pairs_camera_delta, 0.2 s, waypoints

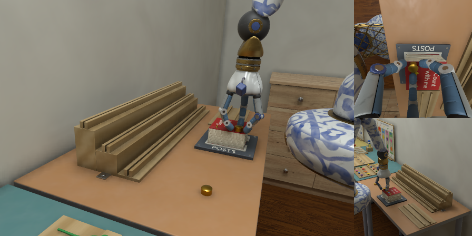R 169 20 680, -6 95 32, -63 -28 72, 31, tips 0 -24 146, 21 11 146, -21 12 147. Base. Camera 301, 5 -95 -31

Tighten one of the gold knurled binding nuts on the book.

position x=+0 y=+0 z=+0 rotation rx=+2.9 ry=-50.4 rz=-17.1 grip=+1 thumb thumb_x=+0 thumb_y=+0 thumb_z=+0 index index_x=+0 index_y=+0 index_z=+0 middle middle_x=+0 middle_y=+0 middle_z=+0 | base forward=+0 left=+0 turn_left=+0.0
